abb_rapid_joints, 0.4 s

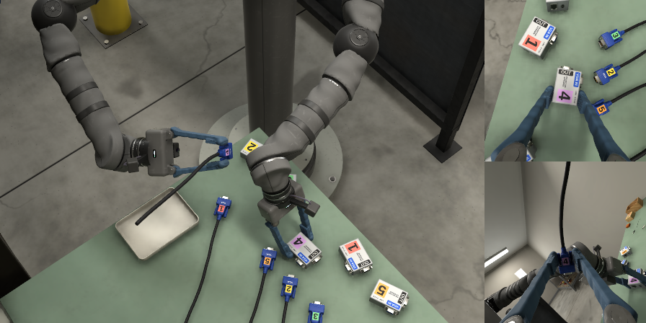R joints 80 47 -107 77 -124 -71 -71, 631 -126 282, 22 94 27, 77 0 -64, 29. L joints 74 -5 -86 37 82 -94 117, 717 35 21, 28 25 -93, 66 -76 0, 48. Camera 1435 -48 1538, -53 -2 -85, 2 100 -4
T_ROB_R: MoveAbsJ [80.0,47.2,-107.4,77.4,-123.7,-71.0,-71.4], vmax, fine, tool0;
T_ROB_R: g_MoveTo 29.3;
T_ROB_L: MoveAbsJ [73.7,-5.5,-86.4,37.1,82.0,-94.2,116.6], vmax, fine, tool0;
T_ROB_L: g_MoveTo 48.5;

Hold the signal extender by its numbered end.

T_ROB_R: g_MoveTo 0.2;
T_ROB_L: MoveAbsJ [75.3,-2.1,-84.7,44.0,84.9,-98.2,119.9], vmax, fine, tool0;
T_ROB_L: g_MoveTo 38.6;
